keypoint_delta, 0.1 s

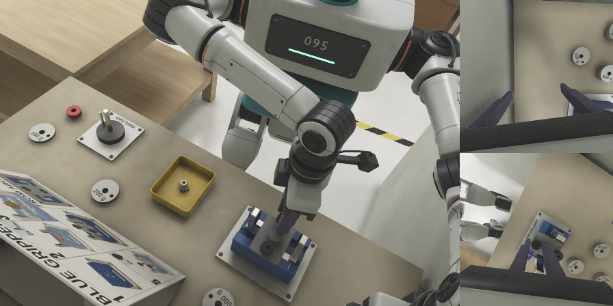R 168 607 320, 0 100 0, -18 0 -98, 33. L 284 603 93, 0 100 0, -94 0 34, 128. Camera 702, 8 79 61, 99 -10 0

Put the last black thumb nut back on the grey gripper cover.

R501500500500499507498499494 L500500500
